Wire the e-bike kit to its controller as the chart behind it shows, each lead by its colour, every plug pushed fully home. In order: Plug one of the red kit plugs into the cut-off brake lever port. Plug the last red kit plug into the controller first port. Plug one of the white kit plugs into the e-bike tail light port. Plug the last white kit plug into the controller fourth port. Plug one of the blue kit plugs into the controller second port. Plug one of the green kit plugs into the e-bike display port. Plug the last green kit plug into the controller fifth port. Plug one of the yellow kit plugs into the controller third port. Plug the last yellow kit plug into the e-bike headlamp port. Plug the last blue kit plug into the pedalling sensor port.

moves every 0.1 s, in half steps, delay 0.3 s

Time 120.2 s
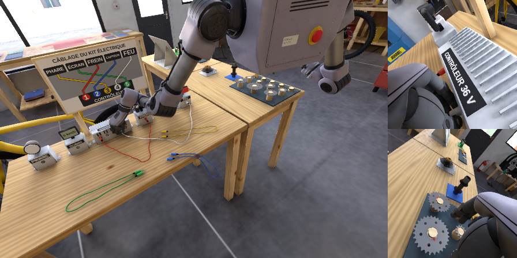C539 R609615530498600499466500594096t515488623i526605624m505606625r484606622l460602603e653598441 L385657447499600502581500559004t515461623i521441625m505444625r488457556l472460551e464593405

hold
L501500498
hold
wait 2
L500500500
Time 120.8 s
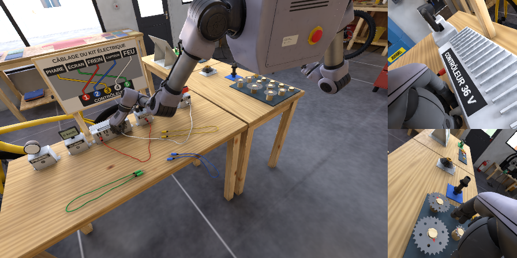C539 R609615530498600499466500594096t515488623i526605624m505606625r484606622l460602603e653598441 L385657447499600501581500559004t515461623i521441626m505444625r488457556l472460551e464593404

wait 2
Lt502475489i499515494
Lt502476489i499514494m500511494
Lt501488496i499507498m500506498
Lt501500500i500500501m500501500
Lt500501500i500499500m500499500
hold
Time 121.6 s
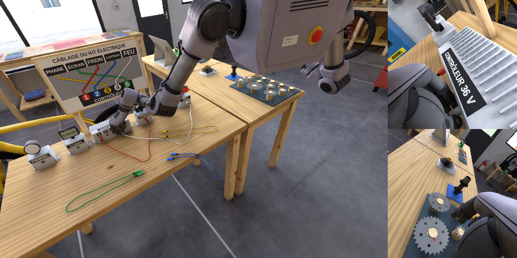C539 R609615530498600499466500594096t515488623i526605624m505606625r484606622l460602603e653598441 L385657447499600501580500559004t514461623i521441625m505444625r488457556l472460551e464593405

Lt500500499i500499499m500499499
Lt500501500i500499500m500499500
Lt500505500i500495500m500494500r500501501l500500501
Lt500509500i501494499m500491499r500502505l500501504
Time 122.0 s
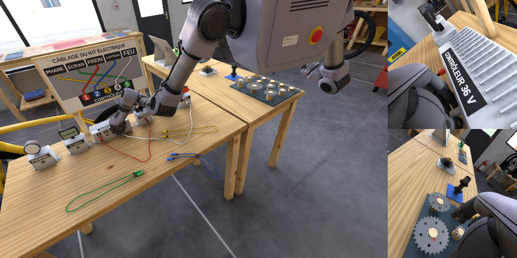C539 R609615530498600499466500594096t515488623i526605624m505606625r484606622l460602603e653598441 L385657447499600501580500559008t515464624i522439626m505442626r488457556l472460551e464593405

Lt500507500i500496499m500492499r500501505l501503505
Li500499500m500497500r500501505l501502506
Lt500501501r500501505
Lr500501505l500500504
hold
